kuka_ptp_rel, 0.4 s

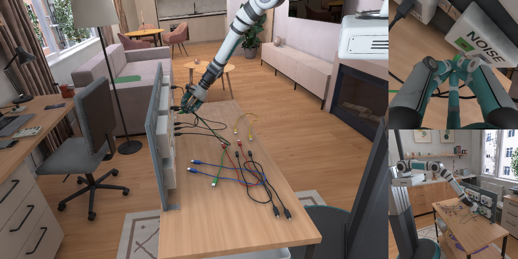R joints 9 86 59 85 29 -13, 807 3 903, 54 40 -74, 37 -90 -22, 9, tips 0 -12 146, 10 -3 145, 7 10 145, -7 12 146, -12 -5 147. Torso joints 943. Base. Camera 186 963 1410, 45 -75 -48, -88 -47 -9

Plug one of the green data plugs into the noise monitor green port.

PTP_REL {A1 -0.53, A2 0.88, A3 -2.61, A4 -6.24, A5 -0.50, A6 6.41}
GRIP(0.0)
